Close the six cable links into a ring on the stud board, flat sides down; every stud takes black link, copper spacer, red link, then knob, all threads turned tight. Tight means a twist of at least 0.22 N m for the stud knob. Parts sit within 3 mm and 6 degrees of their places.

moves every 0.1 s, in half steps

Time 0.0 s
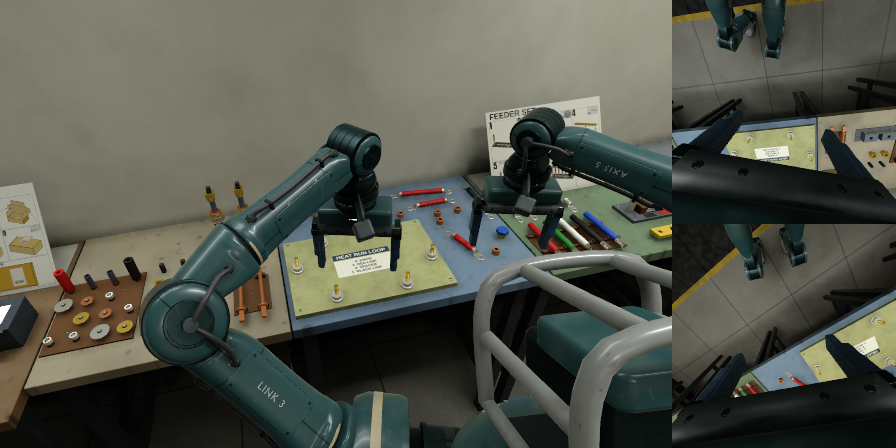C539 R570626387499600500401499515110e624585335 L502623373499600500401499514110e453586320

hold
B503499502
B509497508
B519493516
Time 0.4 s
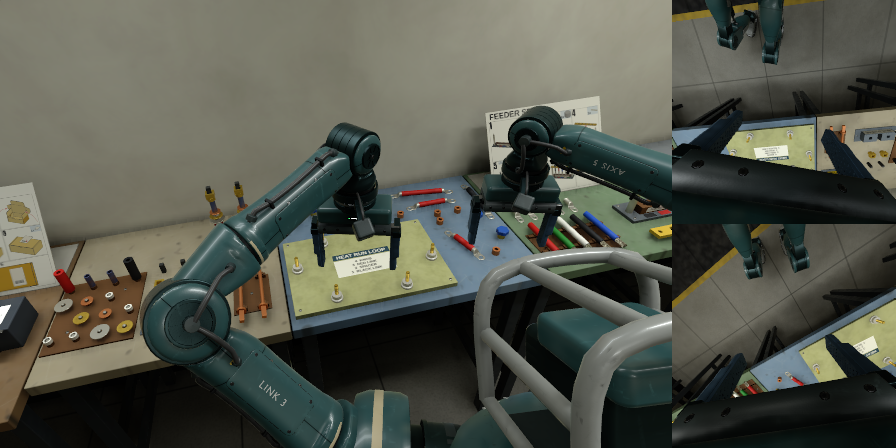C539 R569626389499600500401499513110e624585337 L502623374499600500401499513110e453586320

B529490524
B539488531
B547485537
B553483542
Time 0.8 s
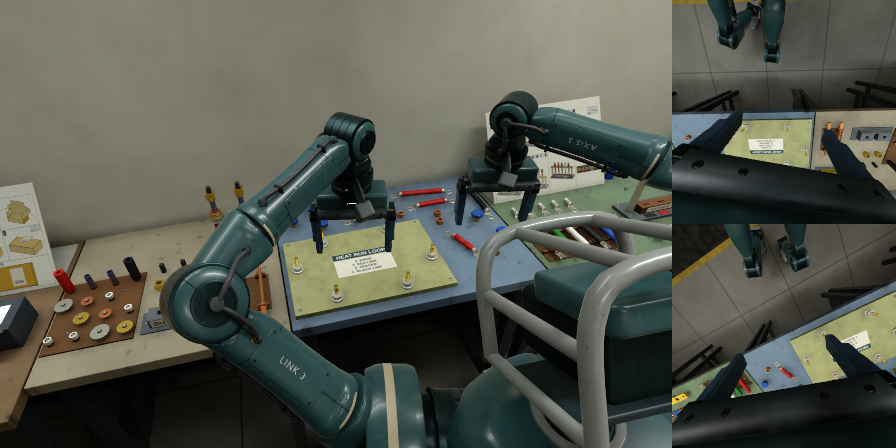C539 R567626407499600500400499503110e626585358 L501623386499600500400499503110e457586326

B558482547
B563481550
B566480553
B567480554
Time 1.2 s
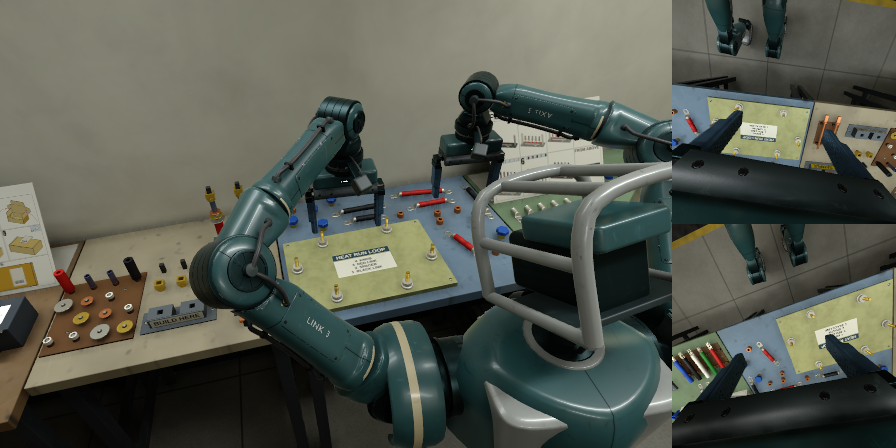C539 R559627433499600500401499488110e625585392 L497623402499600500401499488110e463586336

B566481554
B564481552
B561482549
B555483544
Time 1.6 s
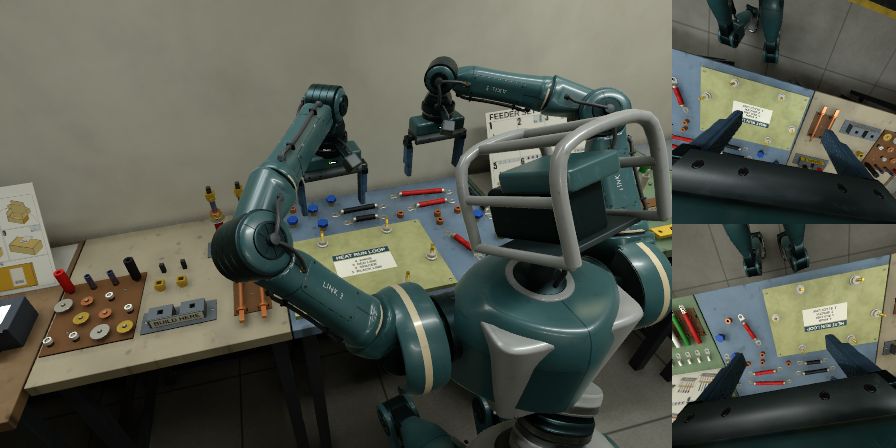C539 R548627458499600500404499473110e619585428 L491623418499600499404499473110e467586348

B549484540
B542486534
B534489528
B525492520
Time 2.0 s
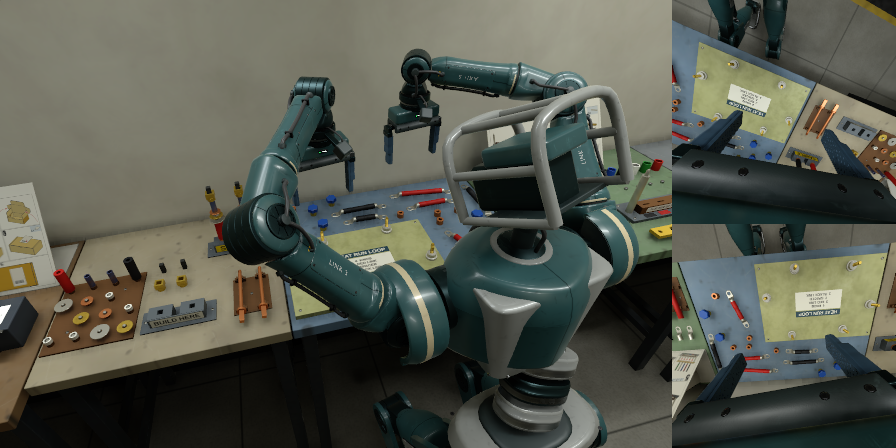C539 R538627473499600500407499464110e612585452 L486623428500600499407499464110e469586356

B515495512
hold
hold
hold
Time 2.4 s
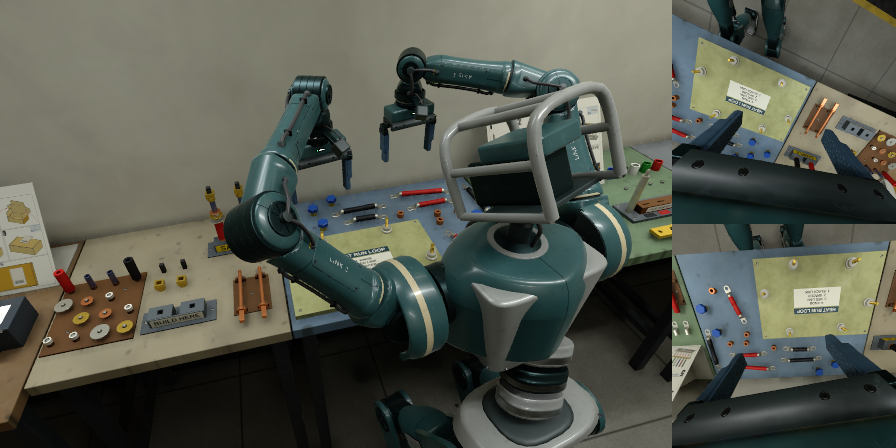C539 R537626474499600500407499463110e610585457 L485623428499600499407499463110e470586358

hold
hold
hold
R502502501500500500460 L498502499500500500460
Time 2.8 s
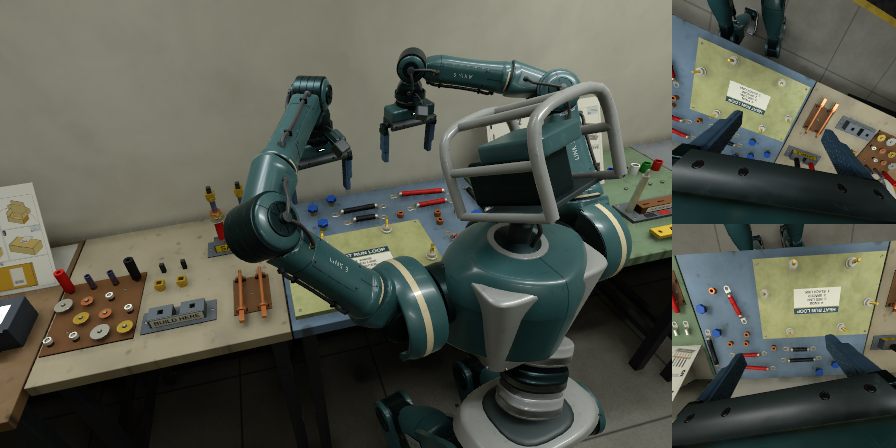C539 R537626474499600500407499463109e610585456 L485623429499600499407499463110e470586358

R516514511500500500460 L484514499500500500460
R533532522500500500460 L464530495500500500460
R556552538500502500460 L438552492500500500460
R575570550500504500460e574516531 L416570489500500500460
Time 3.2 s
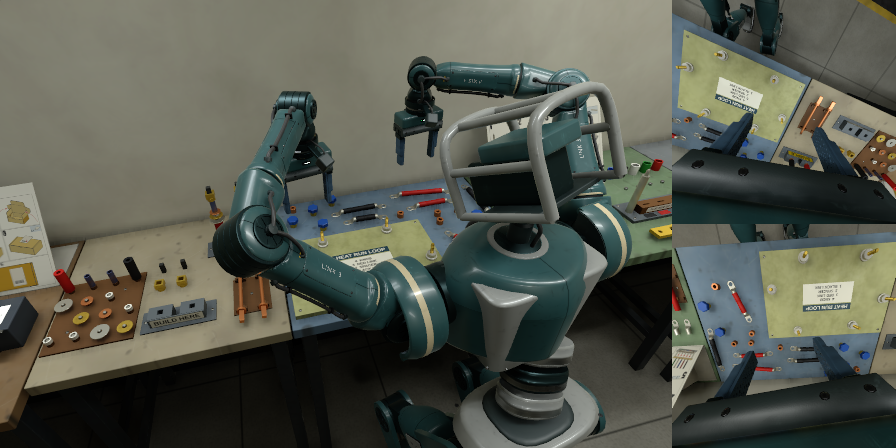C539 R546635480499600500407499464074e617586460 L476631427500600499407499463078e465591356

R583578556500506500460e579522530 L405580490500500500460
R585580557500506500464e577528527 L403582490500500500466
R587580558500506500500e574532526 L402582487
R587580558500508500500e570536523 L402580487
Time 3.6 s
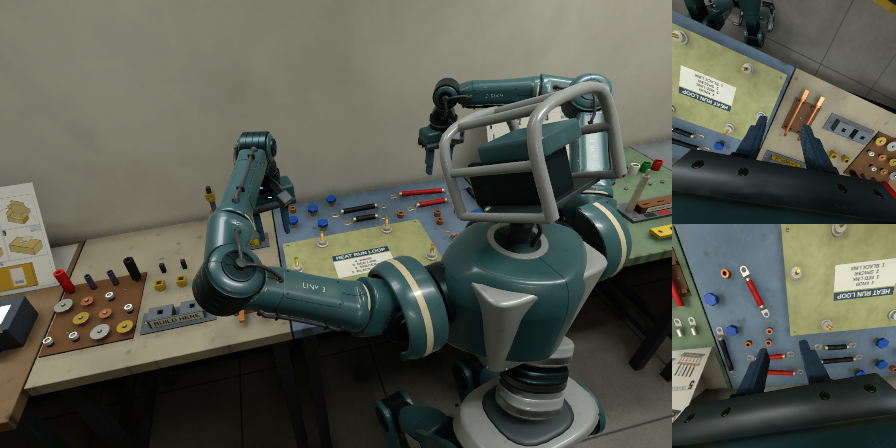C539 R564652493499600500405499468038e634592466 L455648425500600499407500463042e455605352

R585580557500508500500e570552530 L405578488
R585580557501508498500e569560529 L412572488
R587580558501508498500e569570527 L430556491
R587578558500506500500e567572520 L452538494
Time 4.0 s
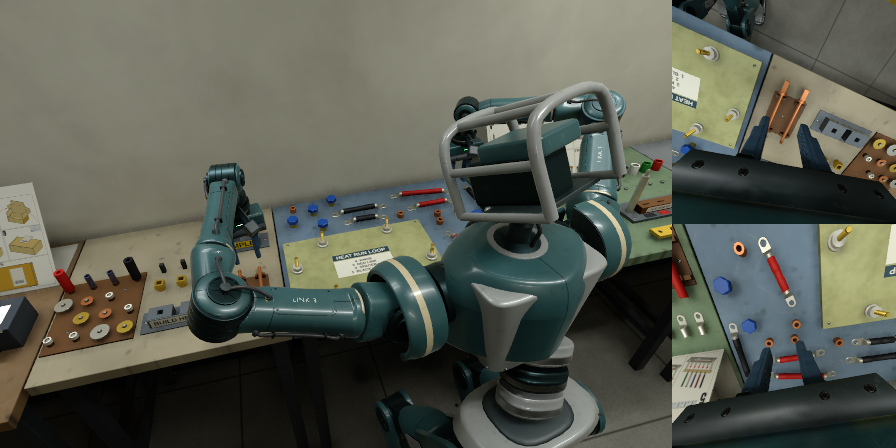C539 R583669505499600500403499474033e649604472 L438662423500600500407500463039e449616349

R587580558500506500500e564576515 L476518497
R587580558500508500500 L492506500
R585578557501508498500e549566504
R582574554501506498500e541562502
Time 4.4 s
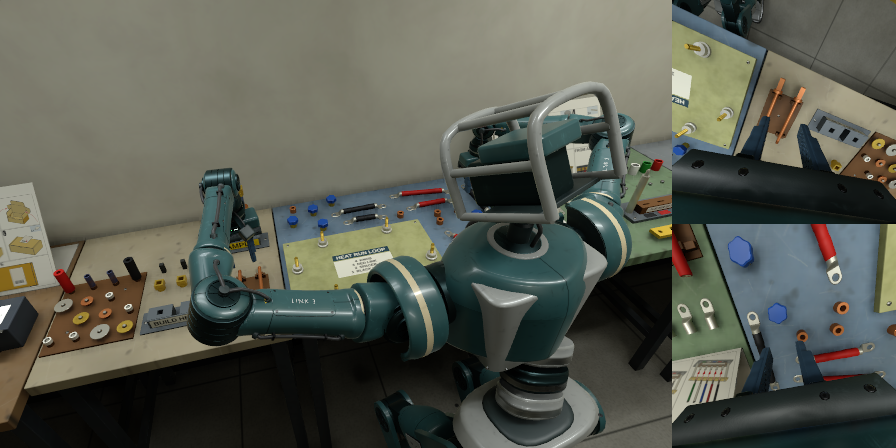C539 R601686517500600500402500479033e662620474 L437664423500600500407500463039e449618349

R570564546e530544498
R554550537
R533536522
R517526512
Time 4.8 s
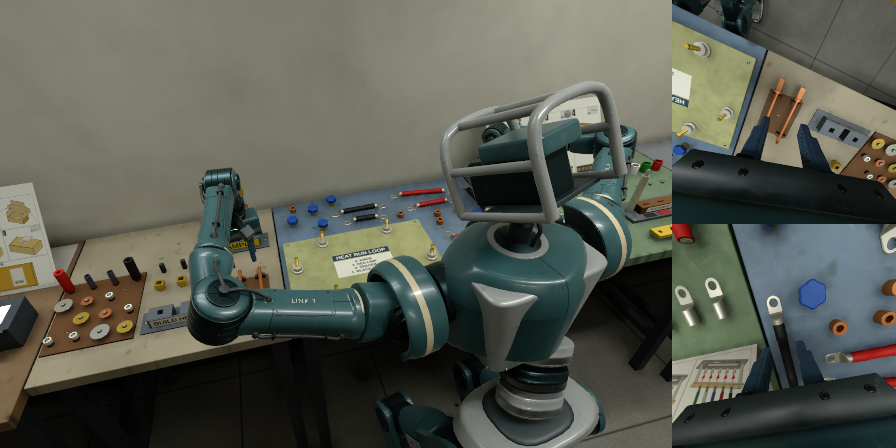C539 R611696524500600500402500479033e666627474 L437664423500600500407500463039e449618349

R507518504
R501512502
R499508502e504514501
Re504516501
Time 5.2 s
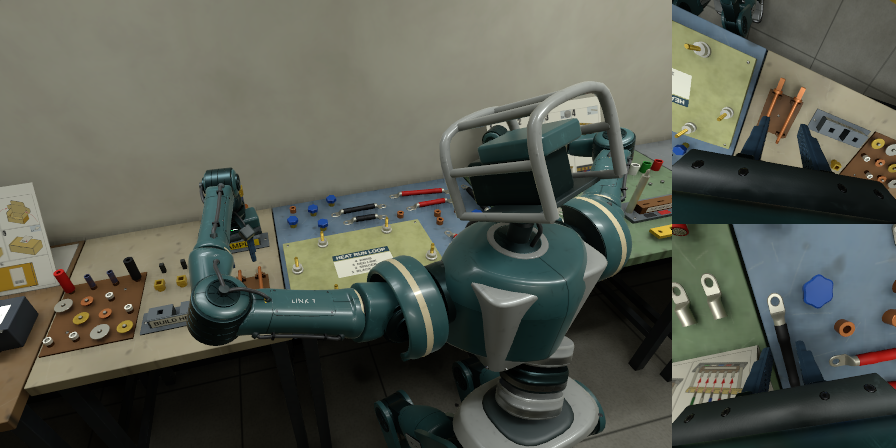C539 R612699525500600500402500479033e667629474 L437664423500600500407500463039e449618349

R500502500
hold
hold
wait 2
R499504502
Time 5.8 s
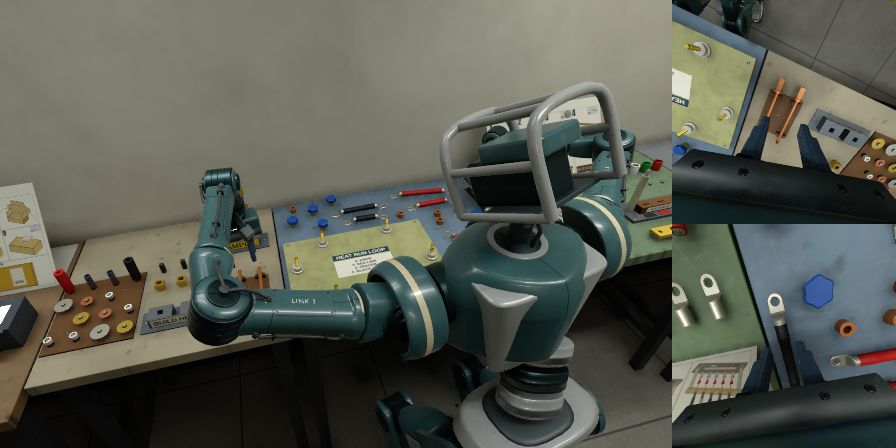C539 R612699525500600500402500480033e667630474 L437664423500600500407500463039e449618349

R497508503
R497512503
R497510503
R499510502
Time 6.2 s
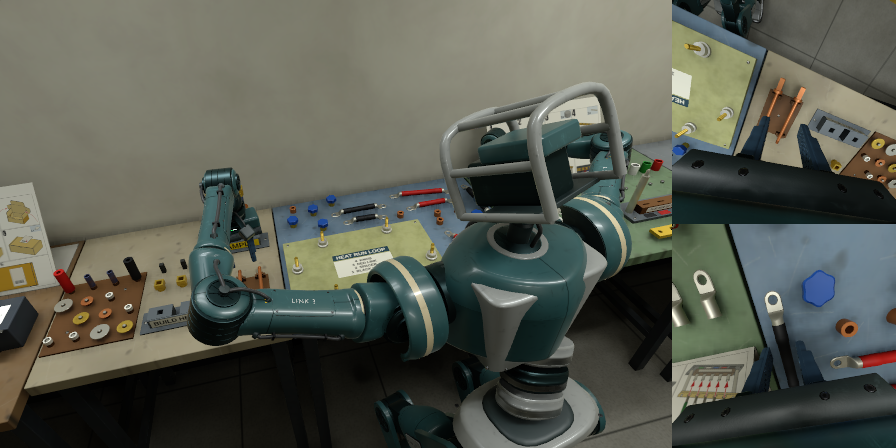C539 R611701525500600500402500480033e666631475 L437664423500600500407500463039e449618349

R499512502
R500512500
R500512500
R500512500
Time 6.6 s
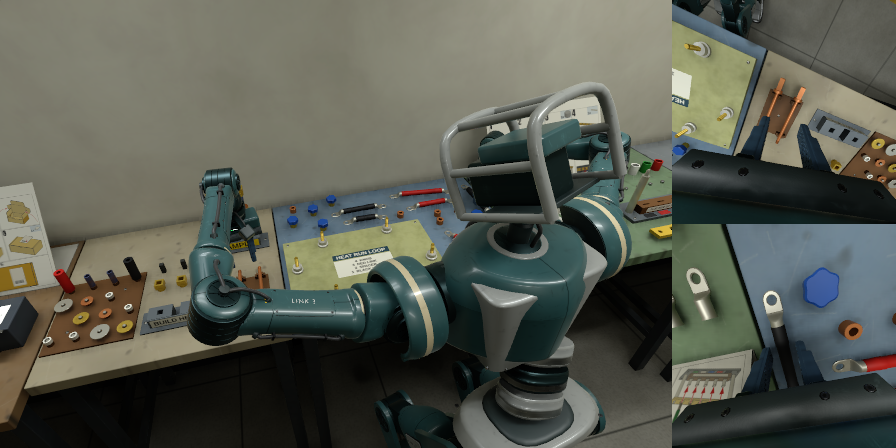C539 R611704525500600500402500479033e666632475 L437664423500600500407500463039e449618349

R500512500
R500510500
R500510500
hold
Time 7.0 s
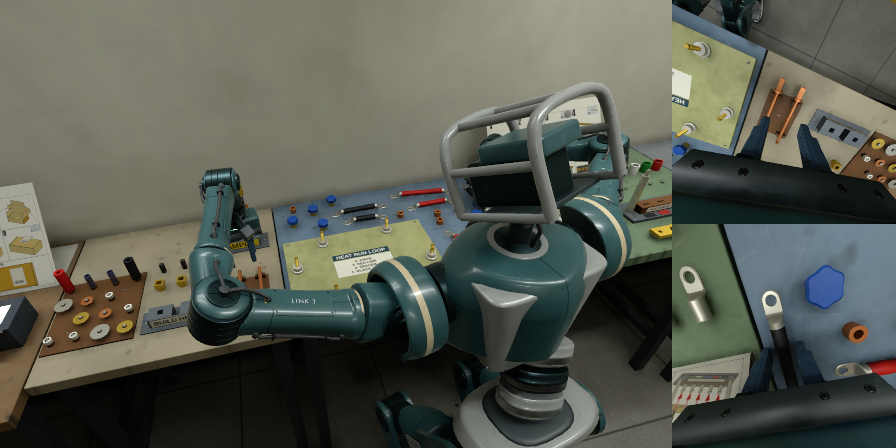C539 R611706525500600500402500479033e666632476 L437664423500600500407500463039e449618349

hold
R500500500
hold
R500500500500500500476
hold
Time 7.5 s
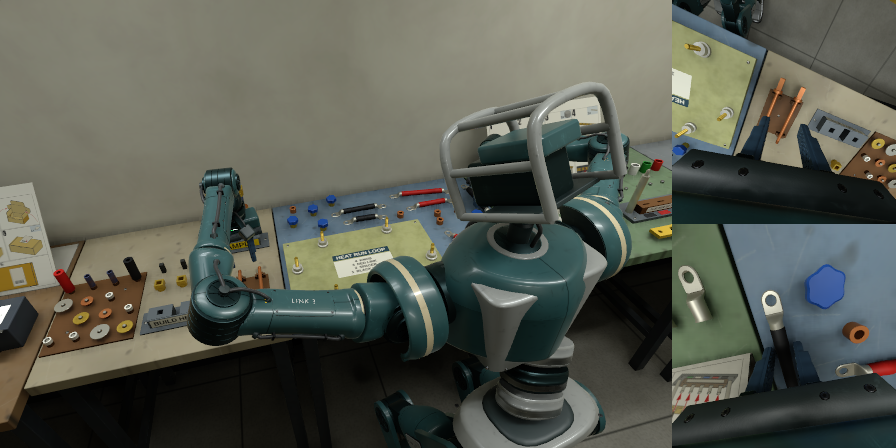C539 R611706525500600500402500479023e666633476 L437664423500600500407500463039e449618349

hold
hold
R500496500
R501476498
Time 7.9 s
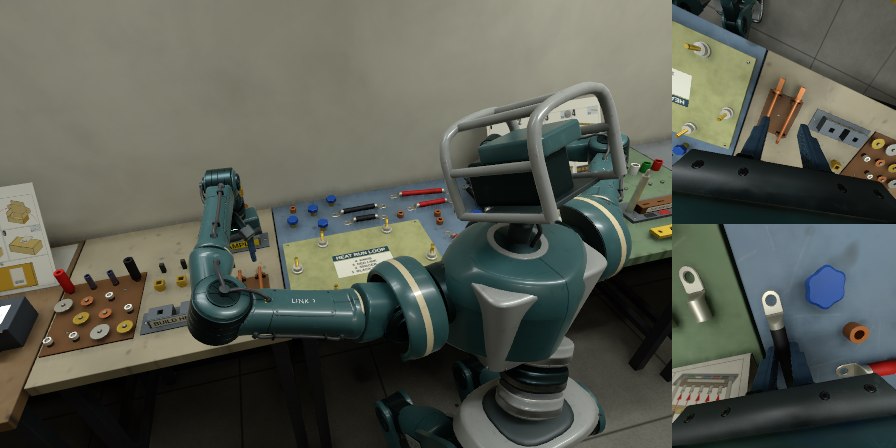C539 R612705525500600500402500479018e666633476 L437664423500600499407500463039e449618349

R497450495
R485430481500502500500
R467422465500506500500
R440440444502514501500e488466498
